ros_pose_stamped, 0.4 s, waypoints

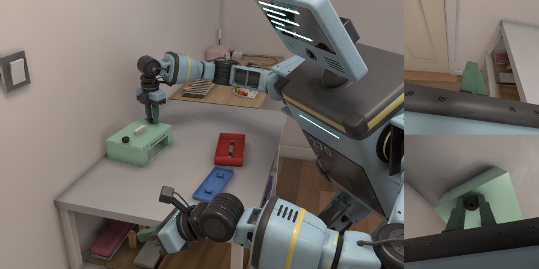R 489 -568 94, -1 0 -100, -46 89 0, 24. L 704 108 125, 58 -64 -51, -74 -67 0, 0. Base. Camera 847 779 683, -35 -83 -43, -92 39 0
right_pose: {position: {x: 0.4893, y: -0.5682, z: 0.0938}, orientation: {x: 0.236, y: -0.972, z: -0.001, w: 0.002}}
right_gripper: {position: 0.0242}
left_pose: {position: {x: 0.7042, y: 0.1083, z: 0.1246}, orientation: {x: 0.793, y: -0.352, z: 0.455, w: 0.200}}
left_gripper: {position: 0.0000}
base: {forward: 0.0000, left: 0.0000, turn_left: 0.000}

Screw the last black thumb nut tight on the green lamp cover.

right_pose: {position: {x: 0.4893, y: -0.5689, z: 0.0933}, orientation: {x: 0.471, y: -0.882, z: -0.001, w: 0.002}}
right_gripper: {position: 0.0392}
left_pose: {position: {x: 0.7041, y: 0.1083, z: 0.1245}, orientation: {x: 0.793, y: -0.352, z: 0.455, w: 0.200}}
